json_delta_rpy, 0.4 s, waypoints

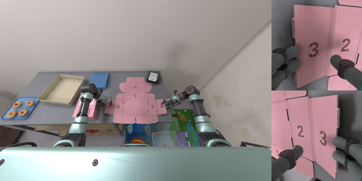R 471 -241 61, 0 60 -80, -1 -80 -60, 43, tips 0 -29 146, 12 32 147, -12 31 147. L 471 246 53, 0 -30 -95, 0 -95 30, 45, tips 0 29 145, 12 -33 147, -12 -33 148. Base. Head 0 55. Camera 122 14 761, 57 -1 -82, 0 -100 1

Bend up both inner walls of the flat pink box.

{"right": {"position": {"x": -0.3, "y": 34.6, "z": 23.4}, "rotation": {"roll": -7.9, "pitch": -0.1, "yaw": 0.4}, "grip": 0.27, "thumb": {"thumb_x": 0.0, "thumb_y": -0.3, "thumb_z": 0.1}, "index": {"index_x": 0.0, "index_y": -10.5, "index_z": -2.2}, "middle": {"middle_x": 0.0, "middle_y": -9.6, "middle_z": -2.0}}, "left": {"position": {"x": 0.6, "y": -33.7, "z": 22.9}, "rotation": {"roll": 7.8, "pitch": -0.1, "yaw": -0.4}, "grip": 0.24, "thumb": {"thumb_x": 0.0, "thumb_y": 0.3, "thumb_z": 0.1}, "index": {"index_x": 0.0, "index_y": 11.3, "index_z": -2.0}, "middle": {"middle_x": 0.0, "middle_y": 12.0, "middle_z": -2.2}}, "base": {"forward": -0.1, "left": -0.1, "turn_left": 0.0}}
